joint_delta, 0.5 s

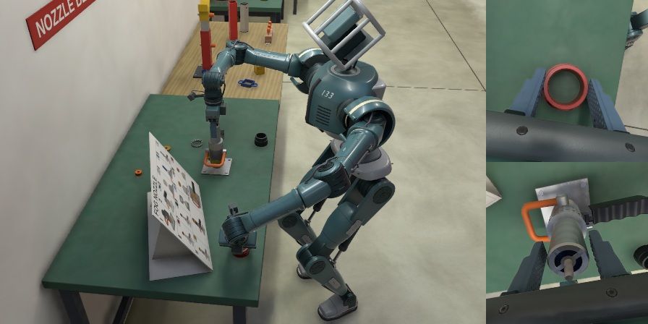R joints 100 32 -91 94 -82 95 83, 477 -128 175, 0 -2 -100, -36 -93 2, 52. L joints 93 45 -122 54 -38 80 -118, 518 329 28, -21 -49 -85, -92 39 0, 50. Torso joints 341. Base. Camera 804 1318 1114, -23 -77 -59, -96 30 -1

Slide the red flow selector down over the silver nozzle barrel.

R582527518493519557470500 L644537471652514454703490 B500500500
